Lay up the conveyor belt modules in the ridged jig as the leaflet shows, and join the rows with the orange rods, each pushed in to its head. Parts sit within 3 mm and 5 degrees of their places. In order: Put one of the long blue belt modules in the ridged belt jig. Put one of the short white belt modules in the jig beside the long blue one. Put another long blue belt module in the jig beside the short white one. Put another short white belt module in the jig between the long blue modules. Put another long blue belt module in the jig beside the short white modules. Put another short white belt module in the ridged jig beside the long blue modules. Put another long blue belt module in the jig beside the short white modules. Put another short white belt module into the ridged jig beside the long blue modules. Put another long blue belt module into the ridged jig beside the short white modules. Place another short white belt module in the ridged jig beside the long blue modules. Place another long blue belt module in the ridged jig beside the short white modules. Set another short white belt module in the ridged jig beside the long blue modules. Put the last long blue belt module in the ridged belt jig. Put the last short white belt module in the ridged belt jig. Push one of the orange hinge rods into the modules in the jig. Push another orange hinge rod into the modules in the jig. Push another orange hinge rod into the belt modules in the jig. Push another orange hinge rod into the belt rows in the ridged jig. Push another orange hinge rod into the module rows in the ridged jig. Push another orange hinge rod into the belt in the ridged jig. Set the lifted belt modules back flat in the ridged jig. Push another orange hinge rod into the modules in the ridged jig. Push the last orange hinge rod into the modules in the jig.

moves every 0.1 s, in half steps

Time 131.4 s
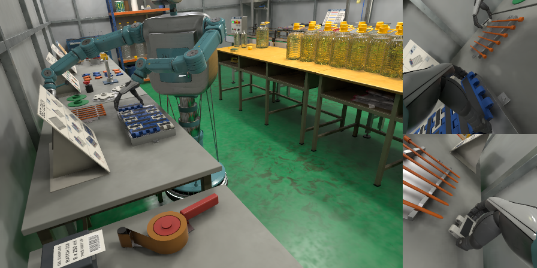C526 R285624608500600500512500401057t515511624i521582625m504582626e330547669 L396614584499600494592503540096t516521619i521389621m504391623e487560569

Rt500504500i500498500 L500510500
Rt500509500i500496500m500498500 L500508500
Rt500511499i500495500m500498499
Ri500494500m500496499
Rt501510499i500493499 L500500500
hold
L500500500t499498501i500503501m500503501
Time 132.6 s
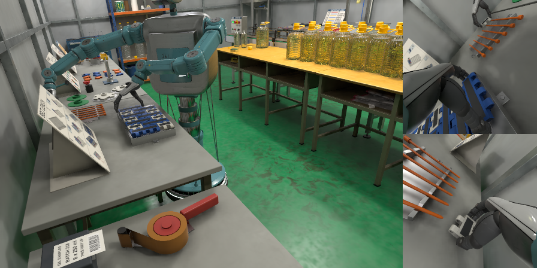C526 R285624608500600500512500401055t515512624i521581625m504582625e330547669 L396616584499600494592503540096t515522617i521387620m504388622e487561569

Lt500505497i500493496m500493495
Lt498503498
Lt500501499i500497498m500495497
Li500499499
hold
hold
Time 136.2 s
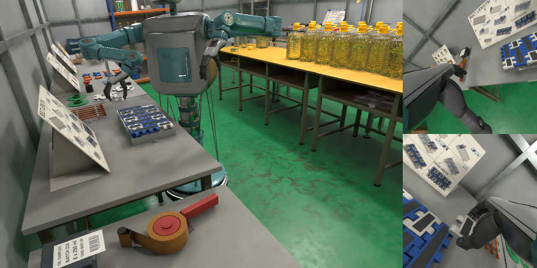C526 R382601585487599493411486457055t515512624i521581625m504582625e346543626 L505567529500600500550500586096t515526616i521380616m504381617e579532587

Re502488495
L502500499
hold
hold
hold
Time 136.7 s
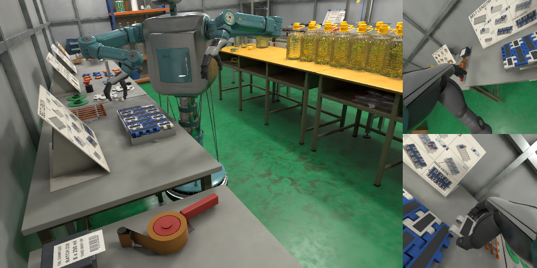C526 R383601585487599493411486457055t515512624i521581625m504582625e346541626 L506566529500600500550500587096t515526616i521380616m504381617e579532588

B498503500
B493513499
B485527498
B478538497
B474545497
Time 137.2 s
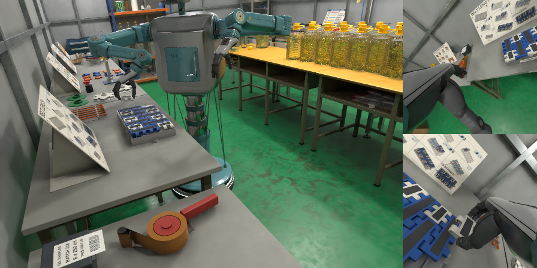C526 R394601587488599493410486458055t515512624i521581625m504582625e358541629 L516567531500600500551500586096t515526616i521380616m504381617e590532589

B474547496
B476544496
B480536497
B486525498
B493511499
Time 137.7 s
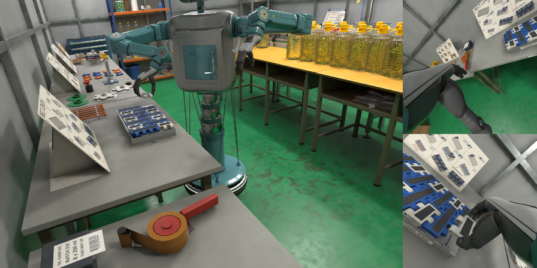C526 R419601593487599493410485459055t515512624i521581625m504582625e382541634 L541566534500600500552500586096t515526616i521380616m504381617e614532592

hold
hold
hold
hold
hold
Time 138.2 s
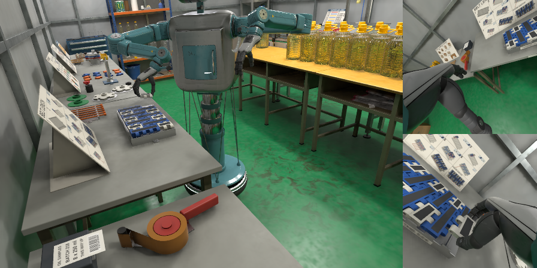C526 R418601593487599494410486459055t515512624i521581625m504582625e382541634 L540567534500600500552500586096t515526616i521380616m504381617e614532592

hold
R500510500
R502520499e506498493
R502528499e510490487
R499528498
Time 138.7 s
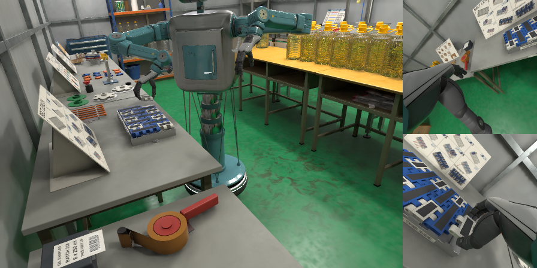C526 R418606593487599494410486459055t515512624i521581625m504582625e383540633 L540567534500600500552500586096t515526616i521380616m504381617e614532592

R500522500
R500514500
R500508500
hold
R500502500
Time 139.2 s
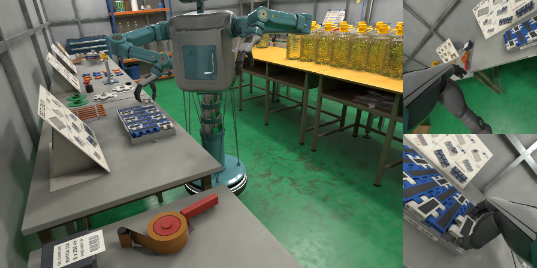C526 R418609592487599494410486459055t515512624i521581625m504582625e384542632 L540566534500600500552500586096t515526616i521380616m504381617e614532592

hold
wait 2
R502502499
R502504499503500501500
R503508501503502503500
R501508502
